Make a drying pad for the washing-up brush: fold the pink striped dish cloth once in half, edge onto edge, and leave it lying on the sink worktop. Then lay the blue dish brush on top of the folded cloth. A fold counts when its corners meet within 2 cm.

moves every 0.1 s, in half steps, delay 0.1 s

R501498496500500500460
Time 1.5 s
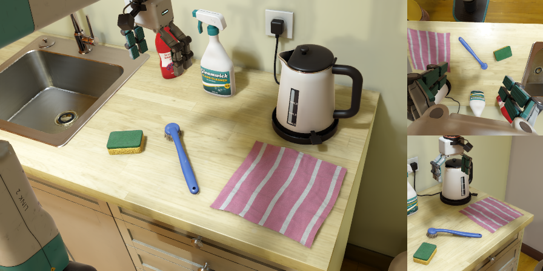C543 R460628445500600500422500562120e424544331

R509502493500498500460
R522510489500494500460
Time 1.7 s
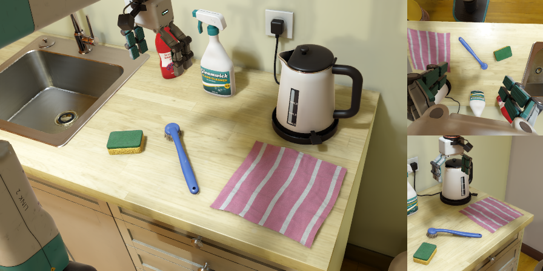C543 R460628445500600500422500562120e424544331

R541520482502488500460
R560532477502484500460
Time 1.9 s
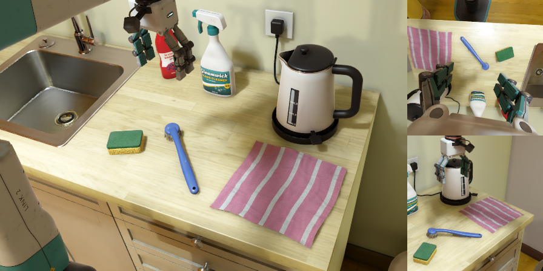C543 R463630444500600500420500560093e424544331

R577542472500480500460
R586546469500476500476
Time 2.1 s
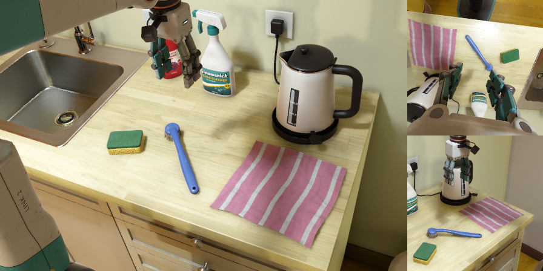C543 R471634441500600501416499554059e425544332

R590548468500476498500
R590550466500476498500
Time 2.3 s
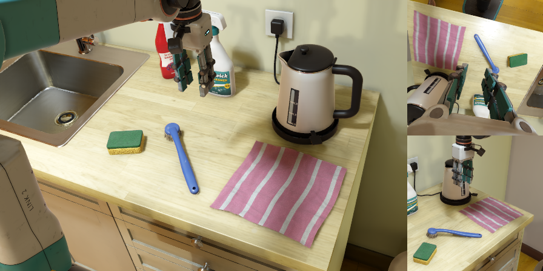C543 R481640438499600501411499546042e427544334

R590550466498476498500
R590550466498476498500
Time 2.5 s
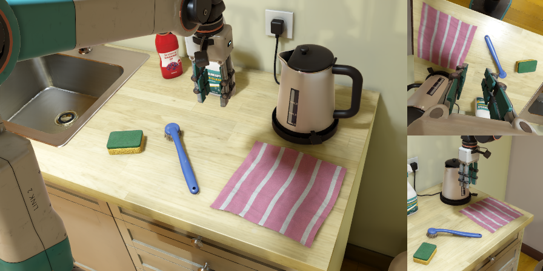C543 R491646435499600501407499538042e430545337

R592548468500474498500
R592548468500474500500
